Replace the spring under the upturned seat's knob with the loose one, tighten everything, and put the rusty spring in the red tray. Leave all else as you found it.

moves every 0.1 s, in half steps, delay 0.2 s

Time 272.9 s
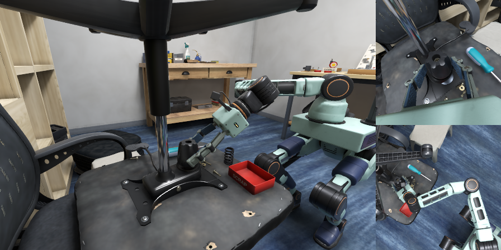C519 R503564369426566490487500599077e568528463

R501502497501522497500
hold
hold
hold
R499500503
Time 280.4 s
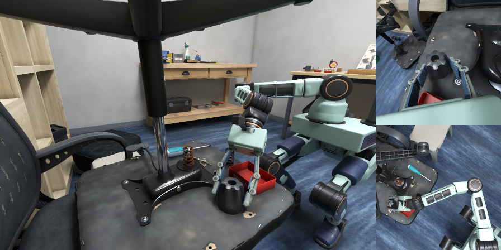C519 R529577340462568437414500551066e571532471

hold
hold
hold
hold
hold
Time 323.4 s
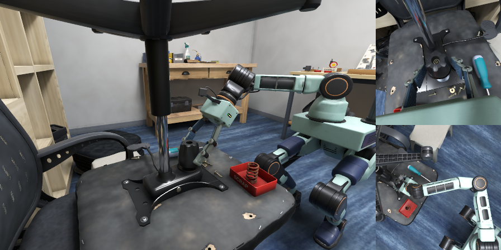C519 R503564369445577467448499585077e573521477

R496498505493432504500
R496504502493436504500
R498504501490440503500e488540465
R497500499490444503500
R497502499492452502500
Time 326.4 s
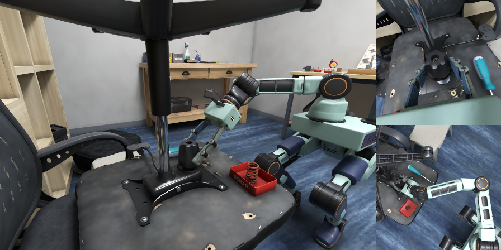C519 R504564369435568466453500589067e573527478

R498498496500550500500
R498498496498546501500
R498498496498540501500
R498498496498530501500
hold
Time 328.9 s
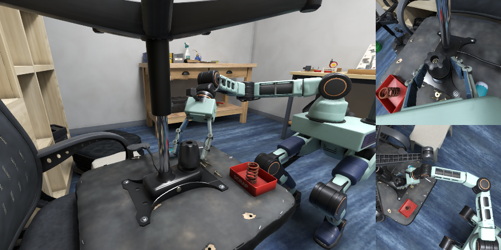C519 R502564370479571433405500530077e575534481

R500500500496466502500
R500500500498484501500
hold
hold
hold
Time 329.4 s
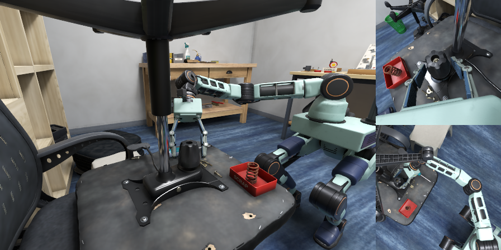C519 R502564370505568427400500494077e571534469

R500500500501502502460
R500500500501500502460
R500500500500500500460
R498500501500500500460
R500500500500500500490
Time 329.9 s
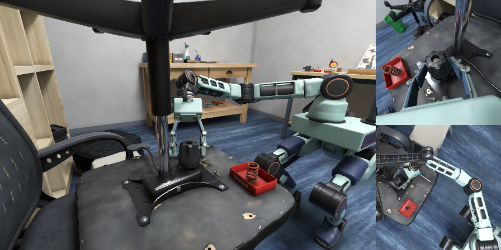C519 R502564370504568427400500494067e571534469

R500500500500500500490
R500502500500510500490
R500502500500524500500
R500502500500536500500
R500502500500544500500e523508551
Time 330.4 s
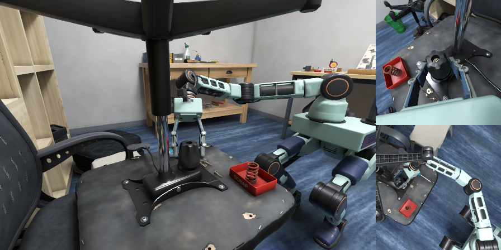C519 R502564370502568427400500497066e571534471

R500504500500548500500
R502504499500552500500
R502504499500556500500e512474532
R504504498500558500500e506478515
R504504498500560500500
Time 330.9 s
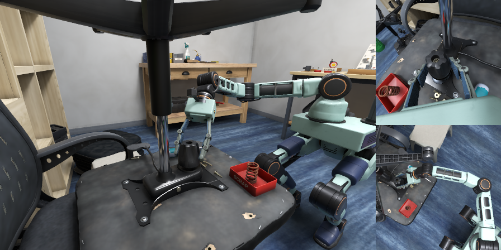C519 R503564370472569433408500538066e577534484

R504504495500562500500e485482476
R503504494500562500500
R502502495500562500500
R500502496498560501500e469492424
R500500496498558501500
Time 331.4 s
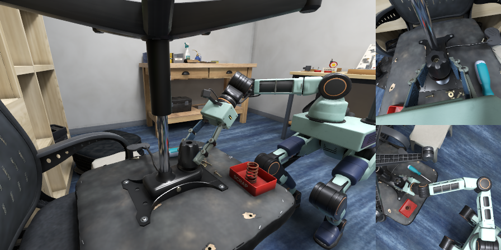C519 R503564370439568459444499583066e575528481

R498500496498554501500
R498500496498550501500
R498500496498548501500e485502415
R496500497498542501500
R497500499498528501500
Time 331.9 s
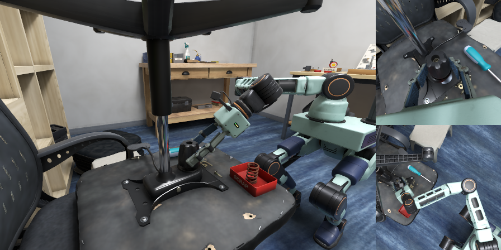C519 R504564368427568496493499600066e567524459

R497500499498514501500
R497500499498504501511
hold
hold
hold
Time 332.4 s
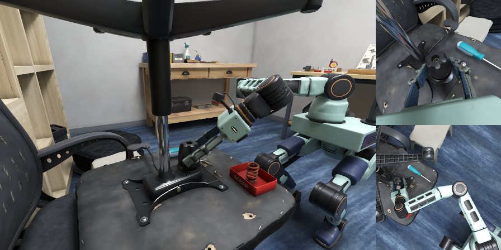C519 R504564368428568512515499599067e566525447

R501500502499490498500
R502500504498474496500
R500500504500460496500
R499500503502450495500
R500500504502442495500e521512586
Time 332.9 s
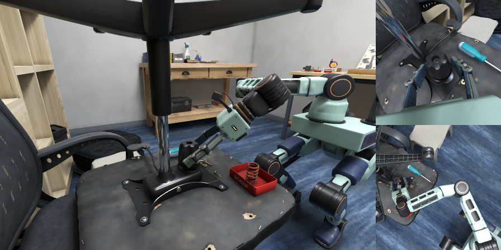C519 R504564368428569505506500600077e566525452

R498500505502436495500
R497502504502434495500
R497502504502432495500e528514571
R497502504501430497500
R497502506500430500500e520522537
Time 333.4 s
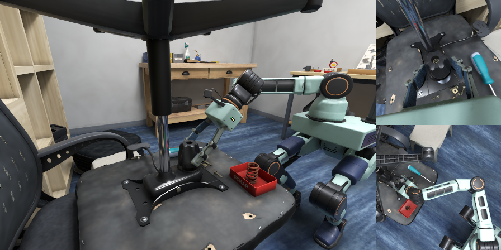C519 R503564369439572468453499588077e572526475

R496498505498430501500
R496500502496432502500e502534495
R496498500495436503500
R496502500496440500500
R496500500496444502500
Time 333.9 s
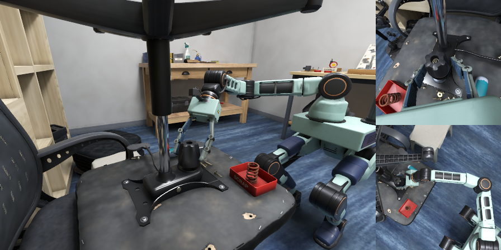C519 R502564370471572437409500541077e576533482

R499502498496454502500
R500500500496468502500
R500500500498484501500
hold
hold
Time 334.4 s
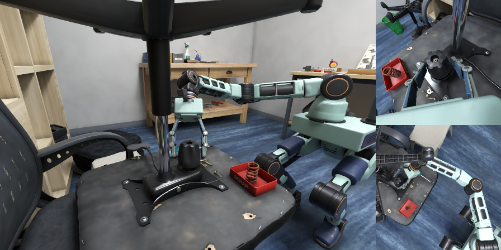C519 R502564370503568427400500496077e571534470

hold
R500500500500500500460
R500500500500500500460
R500500500500500500460
R498500501500502500460
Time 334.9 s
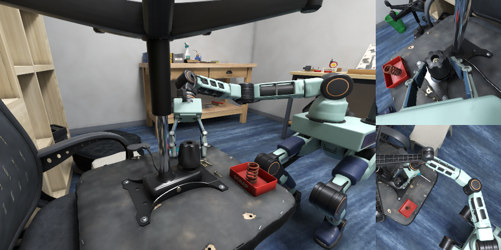C519 R502564370504568427400500494072e571534469

R497500499500502500490
R497500499500500500490
R500500500500508500490
R500502500500524500500
R500502500500536500500e522516550
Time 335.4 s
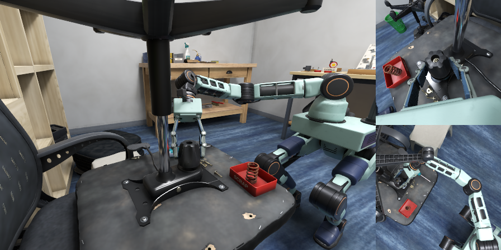C519 R502564371504568427400500495067e571534469

R502502499500544500500
R502502499500550500500
R502502499498552501500e518486543
R502502499498556501500e515484533
R504504498500558500500
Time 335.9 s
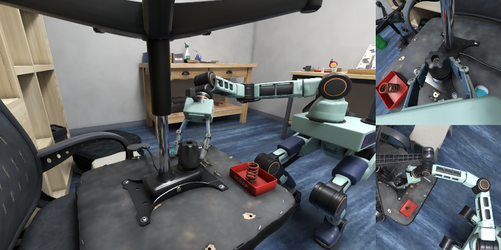C519 R502564370476569432406500534067e576535482

R503504496500560500500e495474498
R504504495500560500500e484486474
R502502495500560500500
R502502495500562500500e469492433
R500500496500560500500
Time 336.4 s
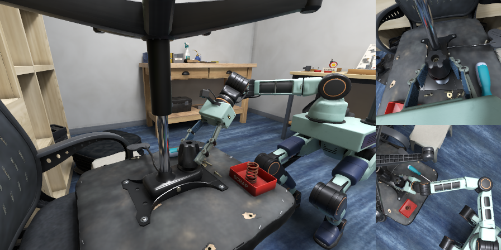C519 R503564370442568455439500579067e576530484

R500500496500558500500
R498500496500556500500
R498500496498552501500e479494414
R498498496498546501500
R496498497498540501500
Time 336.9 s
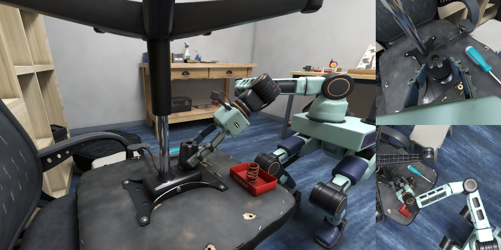C519 R504564369427568493490499599067e568526463

R496498497498528501500
R497498499498514501500
R497498499498504501510
hold
hold
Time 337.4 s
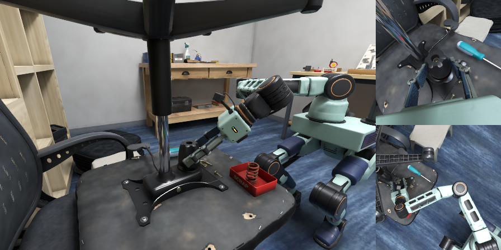C519 R504565368428568512515499599067e566525447

hold
R501502502501492497500
R501502502500474496500e505506547
R500500504500458496500
R498500505502450495500
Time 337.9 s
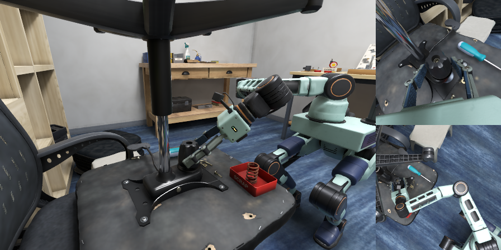C519 R504564368428568508510500599077e566525448

R500500504502444495500e521510591
R500500504501438493500
R498502505502434495500e529518580
R497500504503430496500
R497502504501430497500e524512555
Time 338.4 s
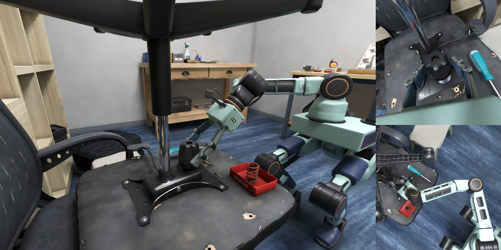C519 R504564369435572476465499594077e570527471

R496500505499430498500
R496500505498430501500e510526515
R495498503496432502500
R496502502495434503500
R497500499495440503500e485524458
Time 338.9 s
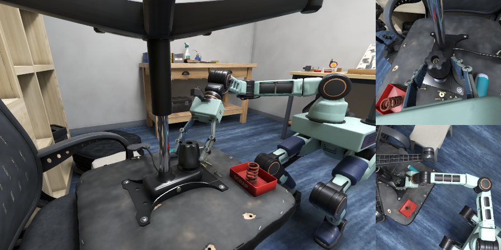C519 R503564370467572439412500547077e576531483

R497500499496446500500
R497502499496452500500
R497500499496466502500
R500500500499486503500
hold
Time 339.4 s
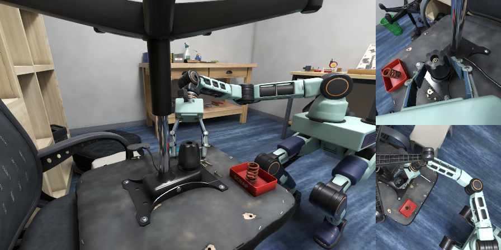C519 R502564370502568427400501498077e572535471

hold
hold
R500500500500500500460
R500500500500500500460
R499500498500500500460
R500500500500500500460
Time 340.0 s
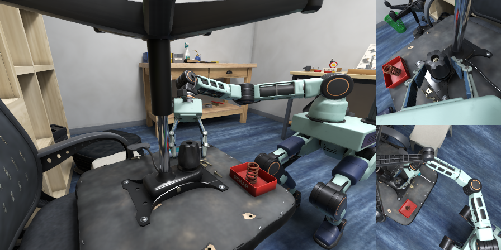C519 R502564371504568427400500494077e571535469

R497500499500500500490
R499500498500500500490
R499500498500510500490
R500502500500524500500
R500502500500536500500
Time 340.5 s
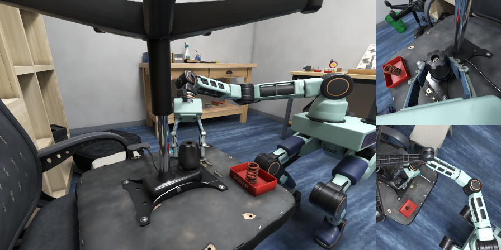C519 R502564371504568427400500494066e571535469

R500502500500544500500e524510553
R500502500500550500500
R502502499500554500500
R502502499498556501500e512478532
R502504499498558501500e507482517
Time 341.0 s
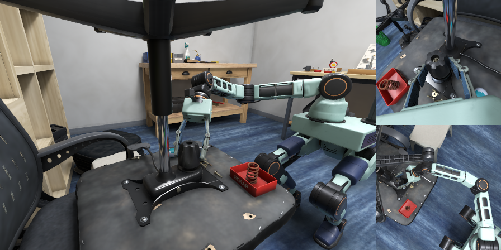C519 R503564370480569430404500528066e576536481

R503504496498560501500
R503502496500562500500e485484476
R503502494500562500500
R502502495500560500500e470496434
R501500493498560501500
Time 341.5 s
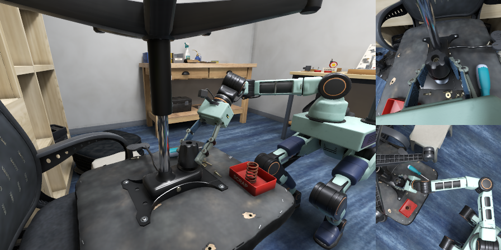C519 R503564370445568452435500576066e576530483

R499500494498558501500
R499500494498556501500
R500498496498552501500
R498498496498546501500
R498498496498540501500e491502432
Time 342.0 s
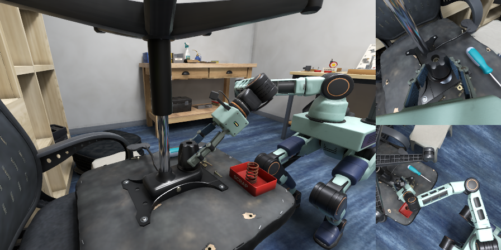C519 R504565369428568489485499599066e568527463

R496498497498528501500
R497498499498512501500
R497498499498504501511
hold
hold
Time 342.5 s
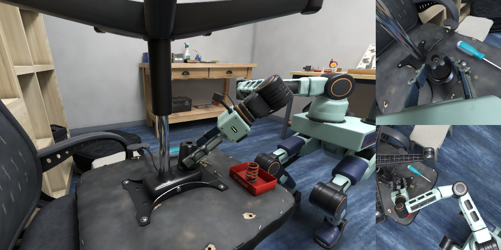C519 R504565368428568511515499599066e566526447

hold
hold
hold
R501500502500490500500
R501500502499474498500
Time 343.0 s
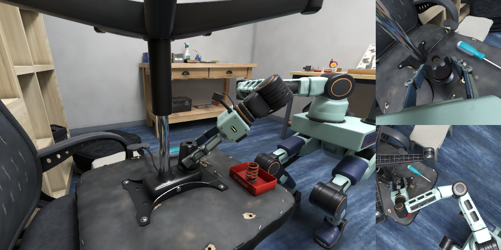C519 R504564368428568511516500599077e566527447

R499500503501460497500
R500502504503450496500
R500502504502442495500e522514593
R500502504500436496500
R499502503500434496500
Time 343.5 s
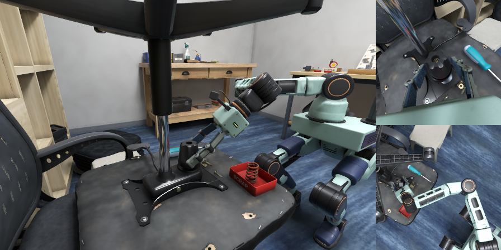C519 R504564369429570488482499598077e568527461

R497500504501430497500e531510576
R496498505501428497500e527518556
R496500505499430498500
R496500505498432501500e510520515
R493500504498432501500
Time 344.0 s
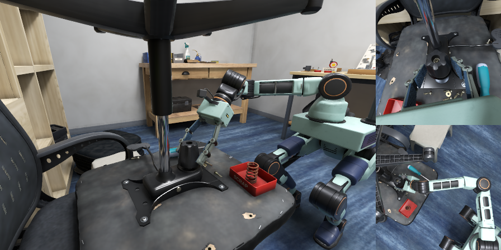C519 R503564370453572449427500568077e575530482

R496498500496436502500
R497500499496440502500
R498502501496446502500e478514446
R499500498496452502500
R499500498498466501500
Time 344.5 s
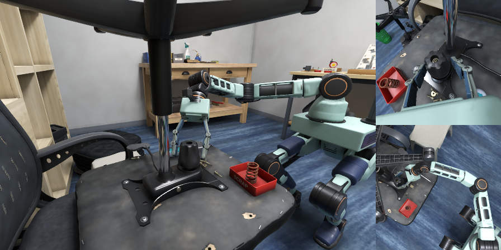C519 R502564371490569429401500515077e574535478

hold
hold
hold
hold
R500500500500500500500
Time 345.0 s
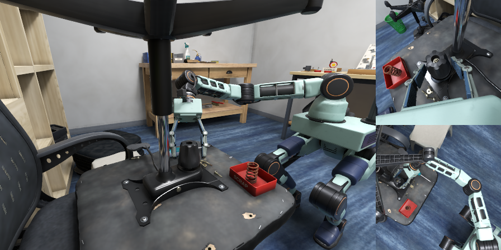C519 R502564370504568427400500495077e571535469

R500500500500500500460
R500500500500500500460
R500500500500500500460
R500500500500500500460
R500500500500500500490
R500500500500500500490
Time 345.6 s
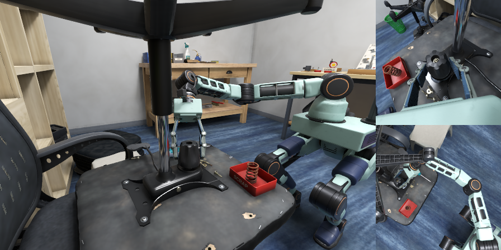C519 R502564370504568427400500495067e571535469

R498500501500508500490
R499502503500522500500
R499502503500536500500
R501502502500544500500
R503502501500548500500e522498550
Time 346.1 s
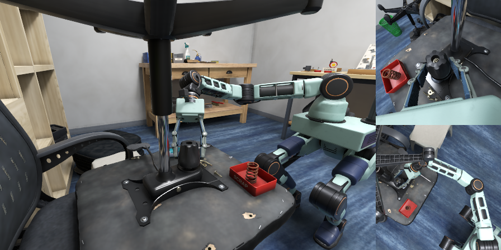C519 R502564370496568427400500506067e572536473

R502502499500552500500
R504504498500556500500e512476532
R505504497500558500500e505474518
R505504497500560500500e494482494
R504504495500560500500
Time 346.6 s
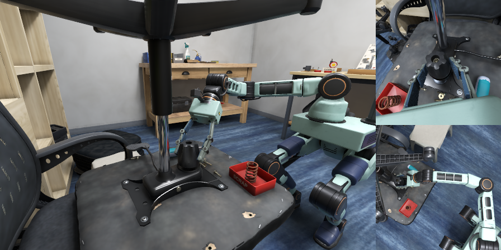C519 R502564370461568438415500553067e578533485

R504502495500562500500
R503502496500562500500e470488439
R503500496500562500500
R500500496500558500500e469496412
R500500496499556498500
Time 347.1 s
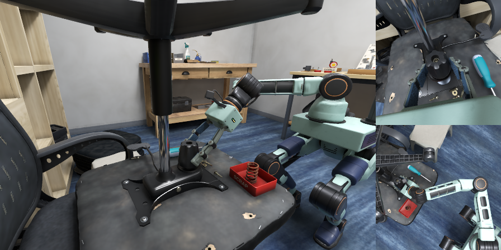C519 R504564369433568470459500591067e573529477

R498500496499552498500
R498500496498546501500
R498500496498540501500
R499498498498528501500
R497498499497514499500
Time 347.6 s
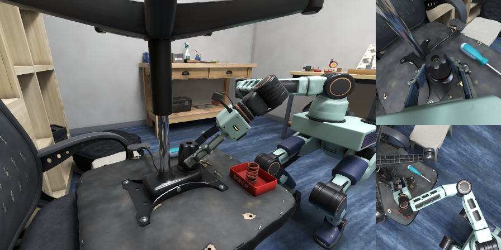C519 R504565368427568505506499600067e566526454

R498498501497504499510
R498498501498502501500
hold
hold
hold
hold
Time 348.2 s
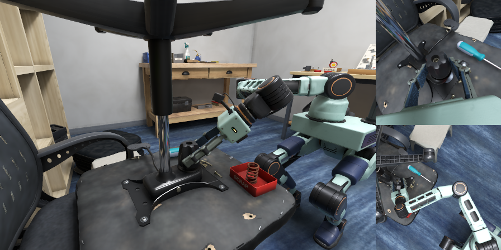C519 R504565368428568511515499599067e566526447

hold
hold
R500502500499492498500
R501500502501474497500
R500500504501458497500
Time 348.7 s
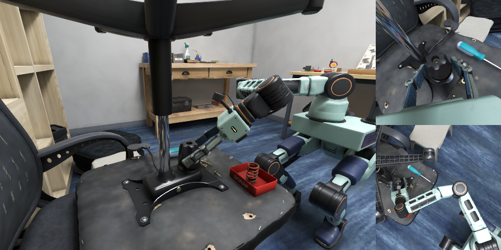C519 R504564368427568511514500599077e566526448

R500500504500450496500e515514585
R500502504502444495500
R500502504502436495500
R498502505502434495500e531508588
R497502504501432497500e529512573
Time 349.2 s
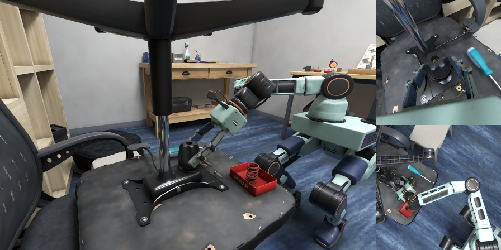C519 R504565369432571480470499596077e569527466

R497500504501428497500e526518554
R497498504500428500500
R495500503498432501500e510520515
R493502504498434501500
R496500500496436502500
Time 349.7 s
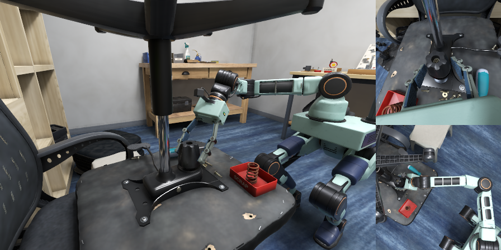C519 R503564370460572443418499557077e576530483

R498500501496440502500e484526457
R498500501496446500500
R497502499496452500500
R497500499498468501500
R499500498501486502500
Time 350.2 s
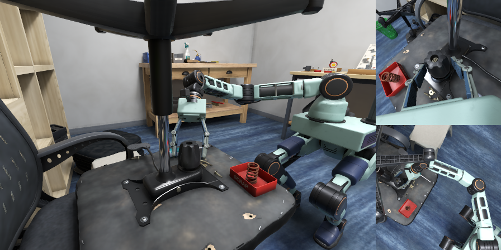C519 R502564371494569428400501510077e573536475

hold
hold
hold
hold
R500500500500500500460
R500500500500500500460
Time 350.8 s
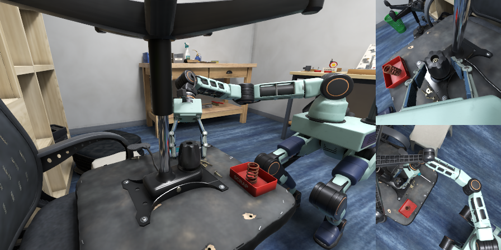C519 R502564370504569427400500494077e571535469

R500500500500500500460
R500500500500500500460
R498500501500500500490
R498500501500500500490
R498502501500510500490
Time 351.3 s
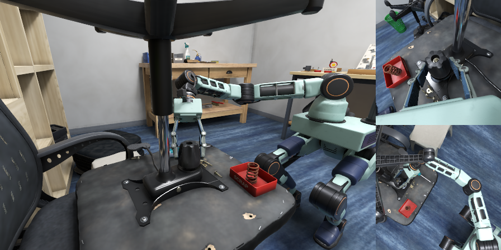C519 R502564370504569427400500494066e571535469

R500502500500524500500
R502502499500536500500
R502502499498544501500
R502502499498550501500
R502504499498554501500e519488544
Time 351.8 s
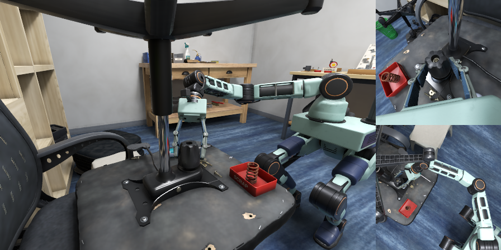C519 R502564370490569428401500514066e573536475

R504504498498558501500e516484535
R504504498500560500500
R503504496500562500500e494478494
R503504496500562500500
R503502496500562500500
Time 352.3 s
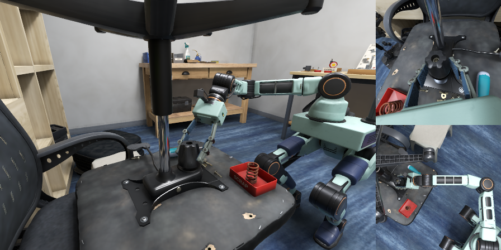C519 R503564370454569443422500563066e578531486

R502502495500562500500e470492439
R500502496498560501500
R500500496499558503500
R498500496498556501500e474494412
R498500496500552500500
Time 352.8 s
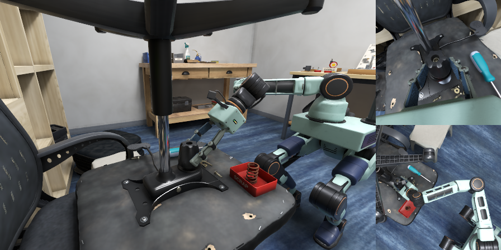C519 R504565369430568477469500595066e571528473

R496500497500546500500
R496500497498540501500
R497500499498530501500
hold
R497500499498504501511
